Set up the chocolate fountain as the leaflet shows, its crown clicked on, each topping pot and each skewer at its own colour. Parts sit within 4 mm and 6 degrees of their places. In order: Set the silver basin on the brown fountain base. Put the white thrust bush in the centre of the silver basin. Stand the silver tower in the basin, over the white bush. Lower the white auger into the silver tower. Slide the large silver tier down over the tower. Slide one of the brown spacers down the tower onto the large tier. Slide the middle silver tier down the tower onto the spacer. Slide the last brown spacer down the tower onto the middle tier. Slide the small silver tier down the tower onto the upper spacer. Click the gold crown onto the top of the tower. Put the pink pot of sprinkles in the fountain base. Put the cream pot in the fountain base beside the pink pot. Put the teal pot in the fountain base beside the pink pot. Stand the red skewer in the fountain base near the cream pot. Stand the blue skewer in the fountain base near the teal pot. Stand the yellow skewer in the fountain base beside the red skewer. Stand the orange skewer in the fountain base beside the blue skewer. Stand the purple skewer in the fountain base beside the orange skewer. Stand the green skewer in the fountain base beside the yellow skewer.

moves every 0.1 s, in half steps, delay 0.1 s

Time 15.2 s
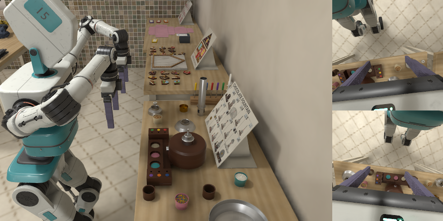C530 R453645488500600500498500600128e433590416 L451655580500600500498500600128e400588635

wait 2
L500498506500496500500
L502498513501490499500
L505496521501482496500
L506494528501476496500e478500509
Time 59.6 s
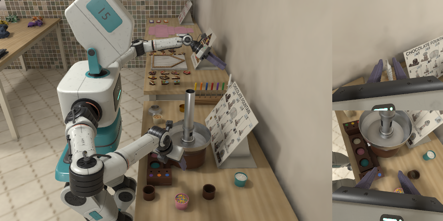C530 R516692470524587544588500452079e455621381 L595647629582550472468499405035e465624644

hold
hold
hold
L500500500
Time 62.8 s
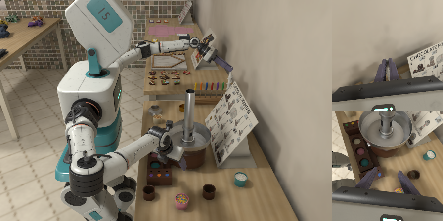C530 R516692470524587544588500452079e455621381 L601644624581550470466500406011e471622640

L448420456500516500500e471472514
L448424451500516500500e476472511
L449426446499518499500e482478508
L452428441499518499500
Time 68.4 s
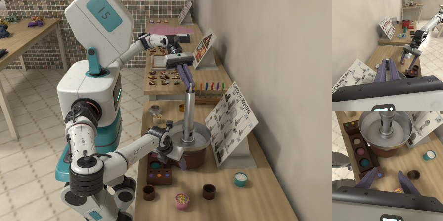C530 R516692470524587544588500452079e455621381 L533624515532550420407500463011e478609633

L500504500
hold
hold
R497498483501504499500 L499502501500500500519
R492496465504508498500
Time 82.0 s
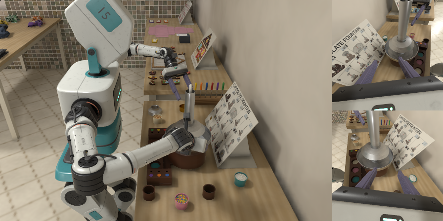C530 R538672469529564571592500462077e454624381 L533660561539564434414500449078e447626651

R519576427497506500500
R521578431499508499500
R523578431500508500500
R524580443499508501500
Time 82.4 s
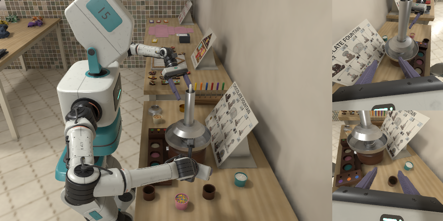C530 R542689453533564569590500457077e452628380 L533660561539565434414500449078e447626651

R527580462497508500500e527510506
R526568487499506499500e533508512
R522544512
R512524517
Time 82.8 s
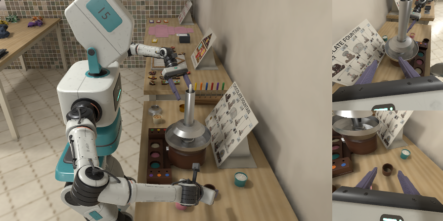C530 R548705447536564568588500453077e459630382 L533660561539565434414500449078e447626651

R505508510
hold
hold
hold
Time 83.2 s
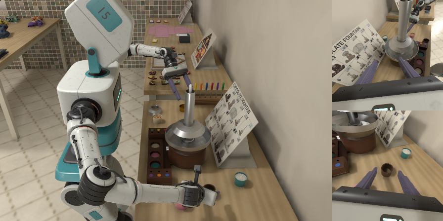C530 R549707449536564568588500453077e460631383 L533660561539565434414500449078e447626651

hold
R503510511
R509520522
R514526529
R514528529
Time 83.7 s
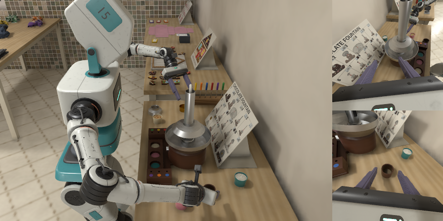C530 R550710452536564568588500453077e464632384 L533660561539565434414500449078e447626651

R512522525500500500500
R509516517
R504508507
hold
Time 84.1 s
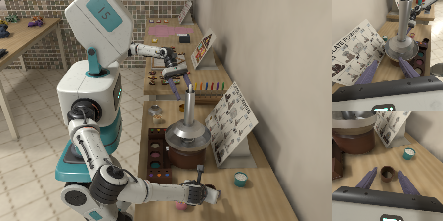C530 R552715457536564568588500453077e468634386 L533660561539565434414500449078e447626651

hold
R500500500500500500460
R500500500500500500460
R500500500500500500460
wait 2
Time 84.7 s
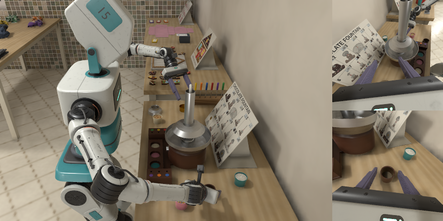C530 R552715457536564568588500453077e468634386 L533660561539565434414500449078e447626651

R500500500500500500460
R500500500500500500460
R500500500500500500490
R500500500500500500490
R500500500500500500490
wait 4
R500484500
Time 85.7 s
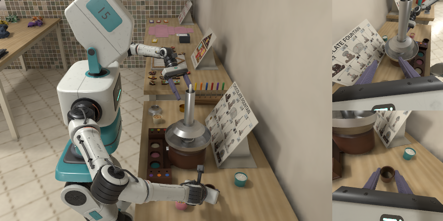C530 R552715457536564568588500453052e468634386 L533660561539565434414500449078e447626651

R499462501
R496434510500498500500
R495412523500496500500
R492404529e491456497
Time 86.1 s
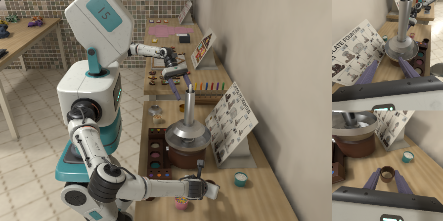C530 R552704459536564568589500454052e465628385 L533660561539565434414500449078e447626651

R491400533500496500500
R490400537500494500500
R490402540501494501500
R490402540
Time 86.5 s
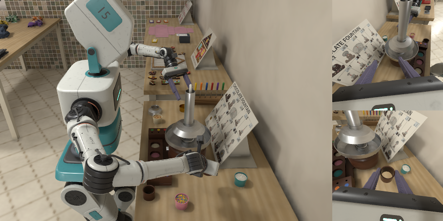C530 R550681466533565569590500456052e463620384 L533660561539565434414500449078e447625651

R487402540500496500500e502462507
R486402541500494500500e505460510
R487402543e507462513
R486404544500496500500e509462514
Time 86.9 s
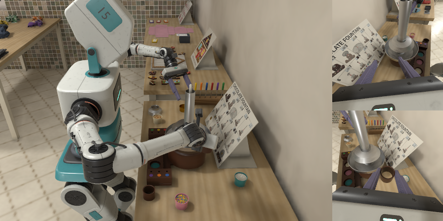C530 R547659475531565570591500459052e464611387 L533660561539565434414500449078e447626651

R483404544501494499500e509460517
R483404544
R483404544501496501500
R480406544500494500500
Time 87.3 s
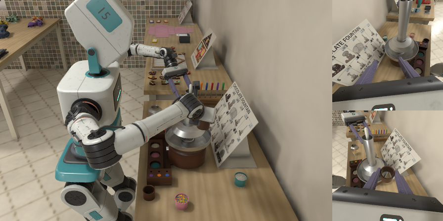C530 R544638485529565571592500462052e467602391 L533660561539565434414500449078e447626651

R480406547500494500500
R479408552e509448534
R476414557501496499500e507446537
R474428569501494499500
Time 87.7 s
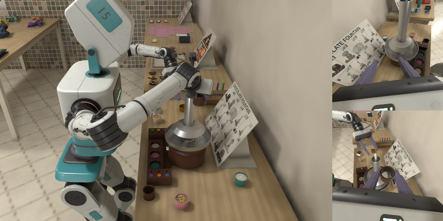C530 R539617496526565571594500465052e469591398 L533660561539565434414500449078e447626651

R474448577
R478476578500496500500
R479500571
R489508547503498500500
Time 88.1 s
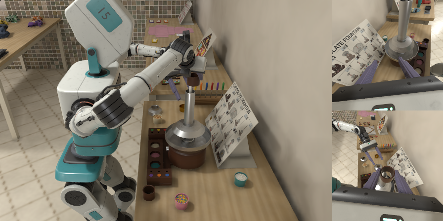C530 R534608513524565572595500469052e474583408 L533660561539565434414500449078e447626651

R495506520
hold
hold
hold
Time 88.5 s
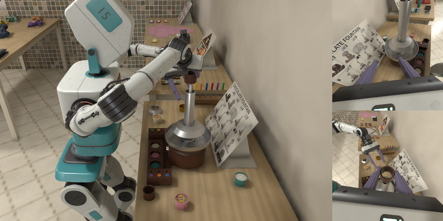C530 R533609518524564573595500469052e474583409 L533660561539565434414500449078e447626651

hold
hold
R500512500
R501528501
R503544500e501508493
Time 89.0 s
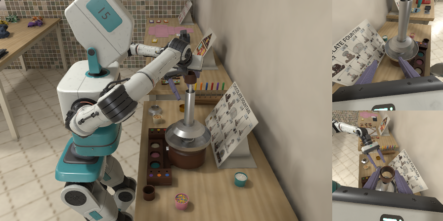C530 R533611518524564573595500469052e475584408 L533660561539565434414500449078e447626651

R503552500
R501542501
R500530500
R500526500
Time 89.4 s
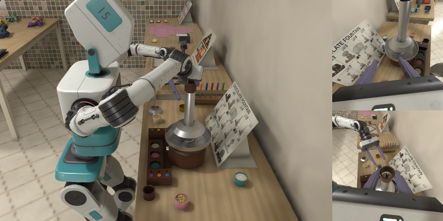C530 R533621518524564573595500469052e475586407 L533660561539565434414500449078e447626651

R500530500
R500546500
R500560500
R500566500
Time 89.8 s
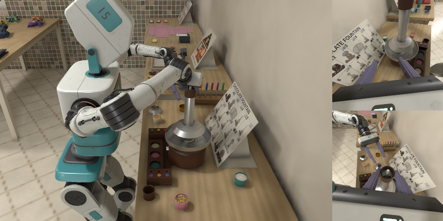C530 R533630518524564573595500469052e477589405 L533660561539565434414500449078e447626651

R500568500e508512500
R500566500
R499566499
R500566497
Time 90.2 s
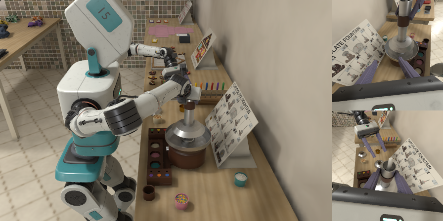C530 R533645518524564573595500469052e479593405 L533660561539565434414500449078e447626651

R501566499
R500554500
R500536500
R500522500
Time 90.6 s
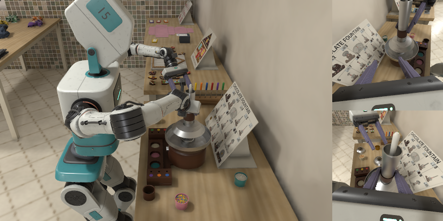C530 R533658518523564573595500469052e481596405 L533660561539565434414500449078e447626651

R500512500
hold
R500502500
hold
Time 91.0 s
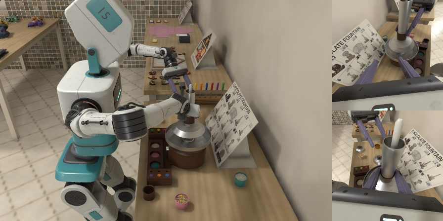C530 R533660518524564573595500469052e482597405 L533660561539565434414500449078e447626651

hold
R500500500500500500519 L499512510
L495524526
L493540548
L492554567500498500500
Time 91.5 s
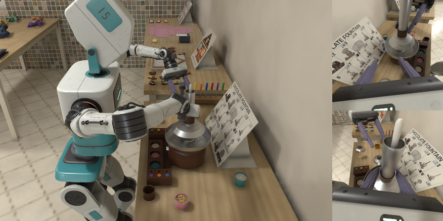C530 R533660518524564573595500469071e482597405 L532665567539565434414500449078e443627652

L491560577
R499498499 L491562582
R497490489 L491570577500498500500
R494480475 L489578567
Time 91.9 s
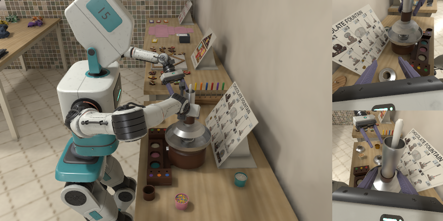C530 R533659517524564573595500469071e481597404 L530680584540564434415500448078e433629653

R487468455500502500500 L486582558
R481464438500504500506 L489586550
R472482422500506500500e430520440 L499584521500498500500
R469506410499510501500e420536436 L513574493
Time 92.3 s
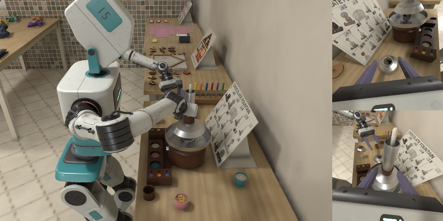C530 R528653503526564572594500466071e469600393 L528698594540564434415500447078e432630653

R469518405499512501500e418564436 L518554478
R468522406500512500500e412588439 L516532477
R469522408500514500500e408590452 L508514486
R469524413499514501500
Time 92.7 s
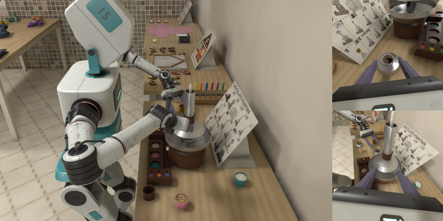C530 R521657483534563570590500457077e448617380 L532707589541564435415500447078e439632652

R474520434499510501500 L500500500
R483514457499508501500
R492506479
hold
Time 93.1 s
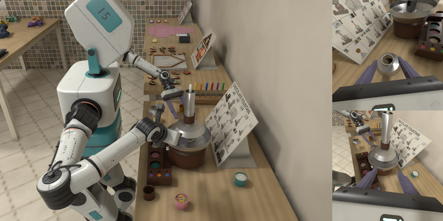C530 R517660472538564567587500451077e436629377 L532707589541564435415500447078e438632652

R500502500
hold
hold
hold
L504506493
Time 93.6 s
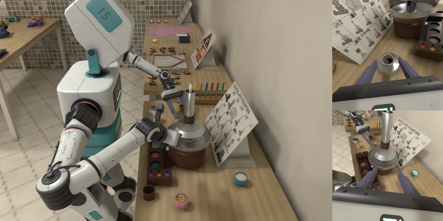C530 R517660472537564567587500451077e437628377 L532707589541564435415500447078e438632652

L510514487e523500499
L514520483
L515518481
L511520483
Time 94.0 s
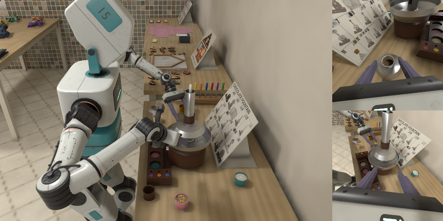C530 R517660472537564567587500451077e437628377 L534710586541564435415500447078e444633651

L508514486
L505508491
hold
hold
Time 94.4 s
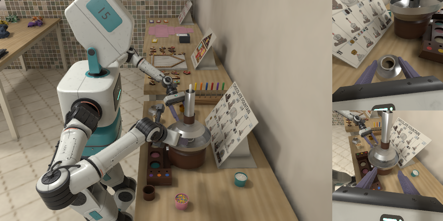C530 R517660472537564567587500451077e437628377 L535713584541564435415500447078e446634651

L500498500501500501460
L500498500501500501460
L499500499500500500460
hold
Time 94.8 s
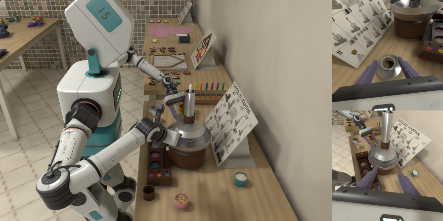C530 R517660472537564567587500451077e436628377 L535712584540565435415500447078e446633651

hold
hold
L500500500500500500460
L500500500500500500490
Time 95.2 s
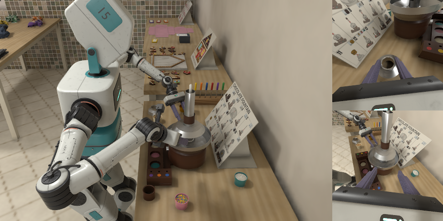C530 R517660472537564567587500451077e436628377 L535712584540564435415500447053e446633651

L500500500500500500490
L500500500500500500490
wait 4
L500484500
L500464500
L500436494500502500500
L500412486500504500500
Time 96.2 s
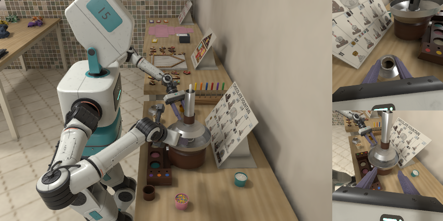C530 R517660472537564567587500451077e437628377 L535707584540565435415500447053e443632652

L498402479500504500500
L498402470499504499500
L498402465499504499500
L497402462500504500500
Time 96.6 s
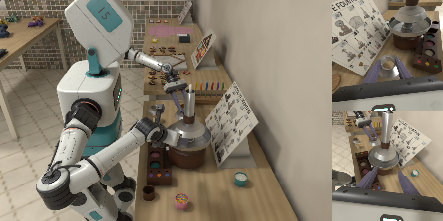C530 R517660472537564567587500451077e436628377 L535686578539565434414500450053e441629652

L496404461500504500500
L497406459497504500500
L499404458497504500500e525478494
L499404458500506500500e532470492
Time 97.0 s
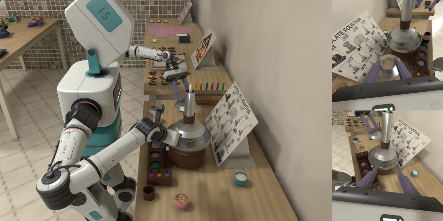C530 R517660472537564567587500451077e436628377 L534664569536565433412500452053e445625651

L499404458
L499406458499504499500
L499406458499504499500
L500406456500504500500
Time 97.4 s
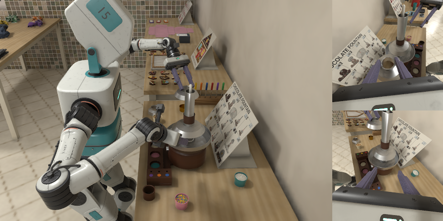C530 R517660472537564567587500451077e436628377 L533643560534565432411500455053e453619648

L502406455500504500500e545456476
L503408453499504499500e539450473
L501410449499504499500
L500414445499504499500
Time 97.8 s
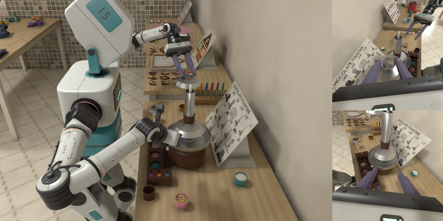C530 R517660472537564567587500451077e437628377 L534622550532565431409500458053e463608642

L502422433499504499500
L503434424
L502458411499502499500
L502484405499504499500e537462449
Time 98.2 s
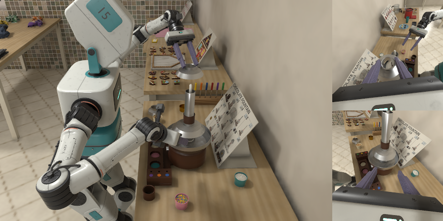C530 R517660472537564567587500451077e437628377 L534606534530565430408500460053e473597631

L500502412499504499500
L499510428
L497510456
L498504482500502500500
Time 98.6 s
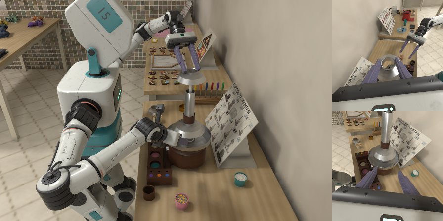C530 R517660472537564567587500451077e437628377 L533607516529565430408500462053e479592623

hold
L500500500
hold
hold
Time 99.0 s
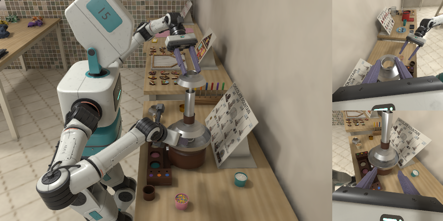C530 R517660472537564567587500451077e437628377 L533607515528565429407500463053e479592622

hold
L500514500
L500530500
L499546501
L499556501499500501500
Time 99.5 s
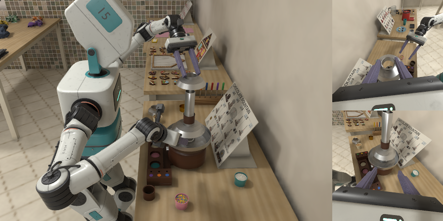C530 R517660472537564567587500451077e437628377 L533612515529565429407500463053e480595624

L500550500
L500538500
L497528500
L499524501
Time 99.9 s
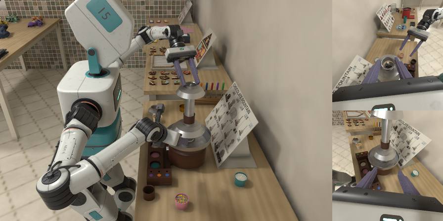C530 R517660472537564567587500451077e437628377 L533622515528565429407500463053e480599626

L500536500
L500552500e499514510
L500562500e499516510
L500566500e502522510
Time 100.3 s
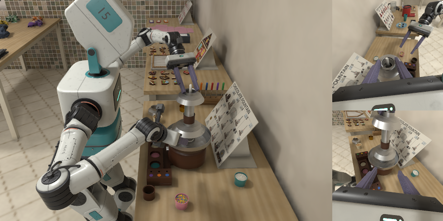C530 R517660472537564567587500451077e437628377 L533631515528565429407500463053e480602628

L500568500e503524508
L499564501e502522507
L499552501
L500538500
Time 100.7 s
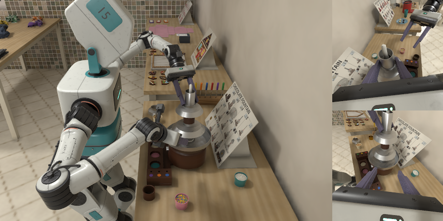C530 R517660472537564567587500451077e436628377 L533646515528565429407500463053e480607630

L500522500
L500510500
L500504500
hold
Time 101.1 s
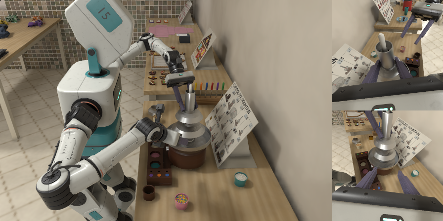C530 R517660472537564567587500451077e437628377 L533651515528565429407500463053e481609630

hold
R496510493 L500500500500500500519
R490522482500498500500
R479536464500494500500
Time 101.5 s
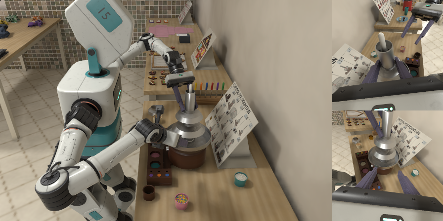C530 R516662470537564567588500452077e434631377 L533651515528564429407500463056e481609630

R470546450500494500500
R462552442500494500500
R456554439499492501500 L499500501
R453556442499490501500 L496492510
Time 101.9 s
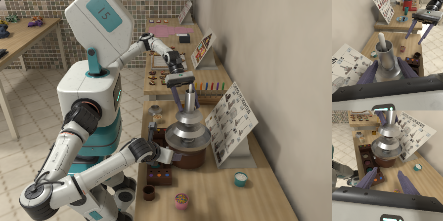C530 R507673458534564569590500457077e418644380 L533651515528565429407500463072e481609630

R449558446499490501500e430548527 L493482519
R446562452499492501500 L487470534
R448566456499492501500 L480464547
R447568463499490501500 L476478566500496500500
